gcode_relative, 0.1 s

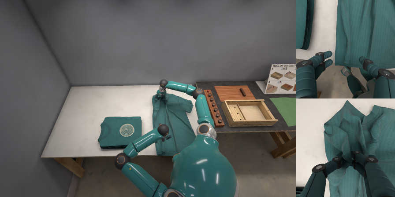R 574 -483 68, 11 -2 -99, -78 -62 -8, 0, tips 0 -6 143, 12 7 144, -12 7 144. L 327 -104 135, 10 -18 -98, -75 -66 5, 66, tips 0 43 146, 12 -41 147, -12 -40 146. Base. Camera 117 369 1201, 37 -53 -76, -82 -57 -1

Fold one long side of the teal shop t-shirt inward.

T1 G91 G1 X-3.0 Y-2.7 Z-5.2 A0.4 B-0.3 C-0.7 S0.0
T2 G91 G1 X0.0 Y0.0 Z0.0 A0.0 B0.0 C0.0 S66.2
